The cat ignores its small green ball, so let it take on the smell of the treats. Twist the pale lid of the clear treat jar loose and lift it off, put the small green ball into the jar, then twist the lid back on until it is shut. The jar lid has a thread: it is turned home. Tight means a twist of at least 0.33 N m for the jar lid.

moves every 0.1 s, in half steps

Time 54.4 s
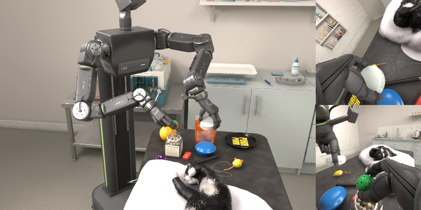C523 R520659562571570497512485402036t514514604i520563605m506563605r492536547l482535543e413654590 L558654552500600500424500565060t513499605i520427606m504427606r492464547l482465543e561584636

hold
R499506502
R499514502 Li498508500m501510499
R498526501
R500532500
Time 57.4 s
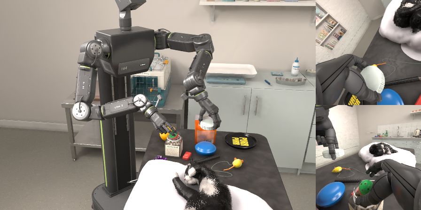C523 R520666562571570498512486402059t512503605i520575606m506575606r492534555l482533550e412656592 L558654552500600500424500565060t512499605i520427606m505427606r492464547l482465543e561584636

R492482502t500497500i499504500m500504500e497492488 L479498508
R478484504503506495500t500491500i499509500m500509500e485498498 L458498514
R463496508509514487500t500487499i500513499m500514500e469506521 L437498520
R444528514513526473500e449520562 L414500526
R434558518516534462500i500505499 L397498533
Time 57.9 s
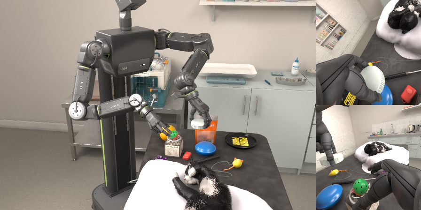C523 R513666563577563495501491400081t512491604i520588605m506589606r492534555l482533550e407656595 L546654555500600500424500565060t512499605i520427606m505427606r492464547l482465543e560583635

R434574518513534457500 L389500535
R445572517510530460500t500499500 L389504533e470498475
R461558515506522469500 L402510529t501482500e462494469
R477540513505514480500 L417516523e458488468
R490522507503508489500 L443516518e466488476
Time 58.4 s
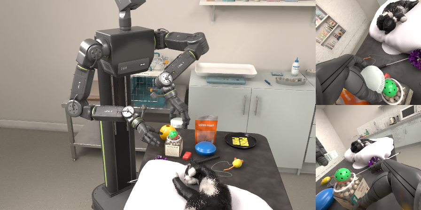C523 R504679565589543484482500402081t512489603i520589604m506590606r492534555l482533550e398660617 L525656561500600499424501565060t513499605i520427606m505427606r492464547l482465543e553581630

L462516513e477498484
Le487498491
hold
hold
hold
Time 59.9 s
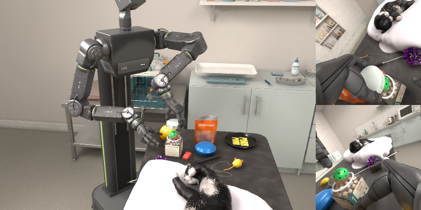C523 R504679565589542483481501402081t512490603i520589604m506590606r492534555l482533550e398661619 L521658562500600500424500565060t513499605i520427606m505427606r492464547l482465543e550580628

hold
hold
R505508503
R511516501498500501500
R523524500
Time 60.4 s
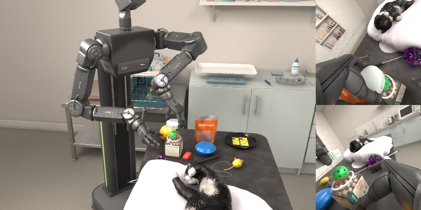C523 R505681565589543483481500402081t512490603i520589604m506590606r492534555l482533550e399661620 L521658562500600500424500565060t513499605i520427606m505427606r492464547l482465543e550580628

R532528497
R538526496
R540520495
R536512494
R528508496
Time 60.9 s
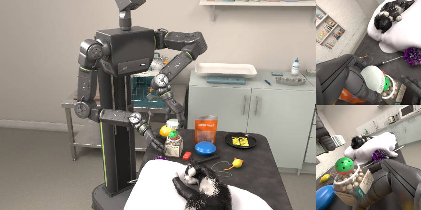C523 R513686563589542483481500402081t512490603i520589604m506590606r492534555l482533550e408663620 L522658562500600500424500565060t513499605i520427606m505427606r492464547l482465543e550580628

R518504499
Re507502490
hold
Rt500504501i500497501m500497500
Rt500506501i500495501m500495500
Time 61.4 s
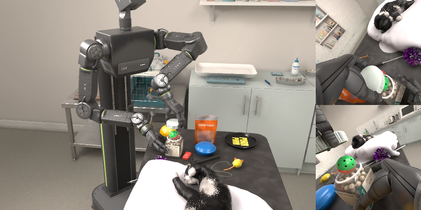C523 R515686563589543483481500402081t512490603i520588605m506588606r492534555l482533550e410664619 L521658562500600500424500565060t513499605i520427606m505427606r492464547l482465543e550580628

Rt500503501i500496501
Rt500501501i500502500m500496500
Rm500496500
Rm500496500 L501500502
Rm500496500
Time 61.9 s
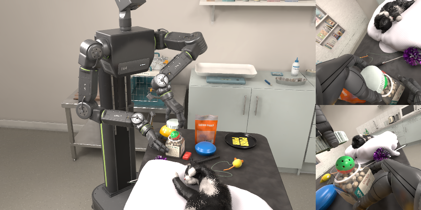C523 R515686563589543483481500402080t512492604i520588605m505581606r492534555l482533550e410664619 L522658562500600500424500565060t513499605i520427606m505427606r492464547l482465543e550580628

Rm500496500
Rm500496500 Lt502481500
Rm500496500
Rm500499500
Rt500507502i500495502m500499500
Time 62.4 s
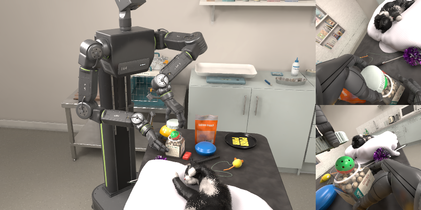C523 R515686563589543483481500402079t512491604i520588604m505578606r492534555l482533550e410664619 L522658562500600500424500565060t514499605i520427606m505427606r492464547l482465543e550580628

Rt500512503i500493502m500497500r500500498l500500498
Ri500493502m500496500
Rt500508502m500494500r500500497 Lt499482500i500508500
Rm500493499l500500498
Rr500500498
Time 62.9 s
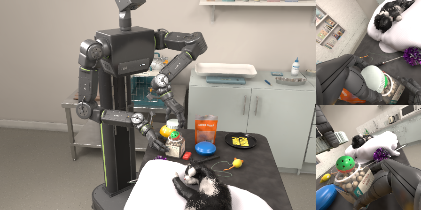C523 R515686563589543483481500402073t513495605i520582606m505579605r492534552l482533547e410664619 L522658562500600500424500565060t513499605i520427606m505427606r492464547l482465543e550580628

Rr500500498l501500498
Rm500494500r500500498l501501498
hold
Ri500499500r500500498l500500498
hold
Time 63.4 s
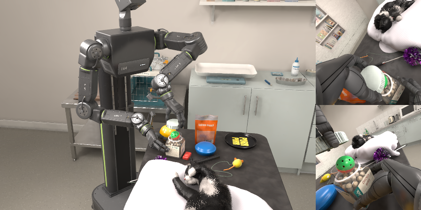C523 R515686563589543483481500402073t513495605i520582606m505579605r492534549l483534544e410664619 L522658562500600500424500565060t513499605i520427606m505427606r492464547l482465543e550580628

hold
Rr499501499l500501499
hold
hold
hold
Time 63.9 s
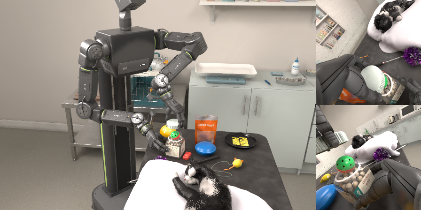C523 R515686563589543483481500402073t513495605i520581606m505579605r491535548l482535543e410664619 L522658562500600500424500565060t513499605i520427606m505427606r492464547l482465543e550580628

Rt499507501r500501499l500501500
hold
hold
hold
hold
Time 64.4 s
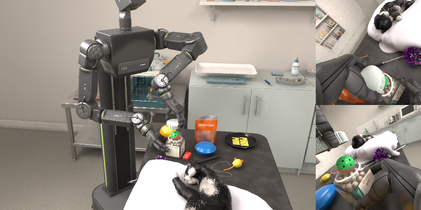C523 R515686563589543483481500402073t512495605i520581606m505579605r491535547l482535543e410664619 L522658562500600500424500565060t513499605i520427606m505427606r492464547l482465543e550580628

hold
hold
hold
hold
hold
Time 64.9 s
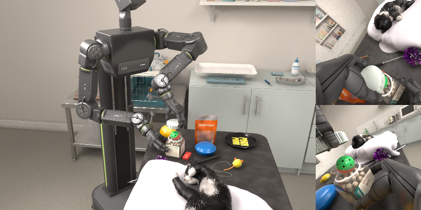C523 R515686563589543483481500402073t512495605i520581606m505579605r491535547l482535543e410664619 L522658562500600500424500565060t513499605i520427606m505427606r492464547l482465543e550580628

hold
Lt501481500i498508500
hold
hold
hold
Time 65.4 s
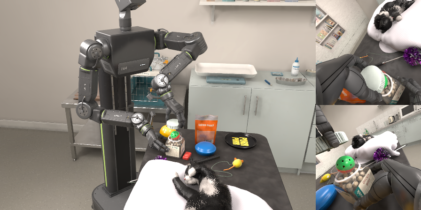C523 R515686563589543483481500402073t512495605i520581606m505579605r491535547l482535543e410664619 L522658562500600500424500565060t513499605i520427606m505427606r492464547l482465543e550580628

hold
hold
hold
hold
hold
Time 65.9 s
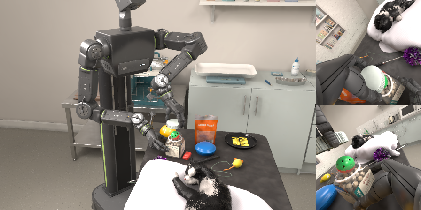C523 R515686563589543483481500402073t512495605i520581606m505579605r491535547l482535543e410664619 L522658562500600500424500565060t513499605i520427606m505427606r492464547l482465543e550580628

hold
hold
hold
hold
hold
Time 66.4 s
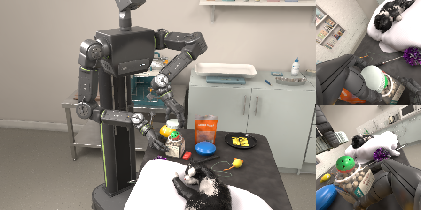C523 R515686563589543483481500402073t512495605i520581606m505579605r491535547l482535543e410664619 L522658562500600500424500565060t513499605i520427606m505427606r492464547l482465543e550580628

hold
hold
hold
hold
Lt499482500
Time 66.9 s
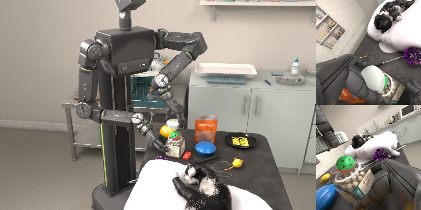C523 R515686563589543483481500402073t512495605i520581606m505579605r491535547l482535543e410664619 L522658562500600500424500565060t513499605i520427606m505427606r492464547l482465543e550580628

hold
hold
hold
hold
hold
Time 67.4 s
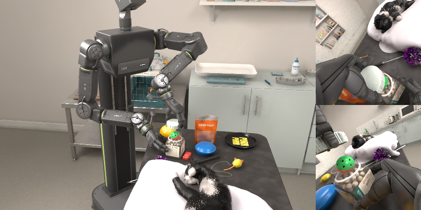C523 R515686563589543483481500402073t512495605i520581606m505579605r491535547l482535543e410664619 L522658562500600500424500565060t513499605i520427606m505427606r492464547l482465543e550580628

hold
hold
hold
hold
hold
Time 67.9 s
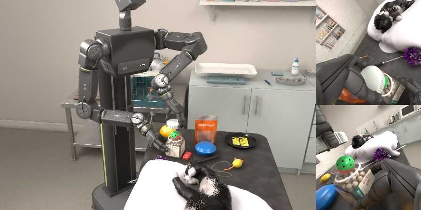C523 R515686563589543483481500402073t512495605i520581606m505579605r491535547l482535543e410664619 L522658562500600500424500565060t513499605i520427606m505427606r492464547l482465543e550580628

hold
hold
hold
Lt501481500
hold
